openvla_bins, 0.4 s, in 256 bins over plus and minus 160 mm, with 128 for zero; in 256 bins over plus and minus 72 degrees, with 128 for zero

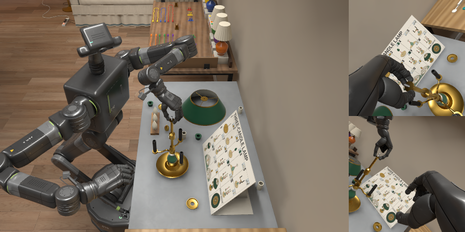R -172 225 1011, 52 28 81, 60 -79 -11, 28, tips 15 17 124, 15 76 126, 7 44 74, -10 41 66, -21 39 59. L -11 15 1229, 1 74 68, -92 -25 29, 16, tips 14 -30 124, 23 -61 126, 5 -61 125, -10 -43 56, -22 -42 51. Base. Camera 1197, 0 -73 -69

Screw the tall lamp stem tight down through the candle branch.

128 128 128 128 128 128 72 128 128 128 128 128 128 128 128 128 128 128 128 128 128 128 128 128 128 128 150 148 2 128 128 128 128 128 128 128 128 128 128 128 128 128 128 128 128 128 128
